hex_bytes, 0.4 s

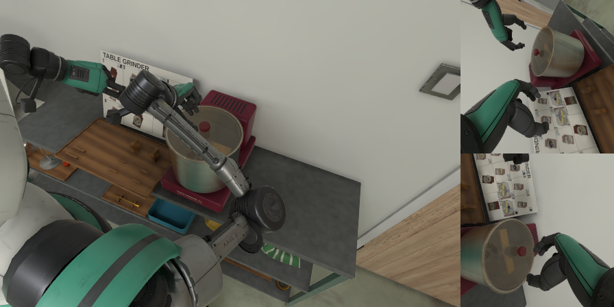R -64 457 477, 52 85 9, -14 -2 99, 49, tips 14 15 124, 24 78 125, 6 79 125, -10 40 62, -22 39 56. L -323 473 576, 3 82 57, -100 0 4, 56, tips 15 -11 125, 23 -82 125, 6 -82 125, -10 -40 66, -22 -39 60. Base. Camera 833, 6 78 62, 100 -8 0

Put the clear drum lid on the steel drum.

7E078F7BE80080080079F80C7FC8008008008008008008008067FC81D7FF80382280080080080080080069F800800800800800800800800800800800800800800800800800800
